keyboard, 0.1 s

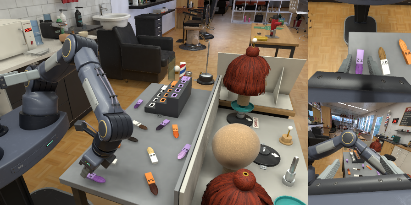R -327 201 523, 62 7 78, 77 -24 -59, 110. L -210 516 528, -48 85 23, 43 1 90, 42. Base. Camera 559, -1 48 88, 100 2 0

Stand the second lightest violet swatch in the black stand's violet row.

L> d1 f4
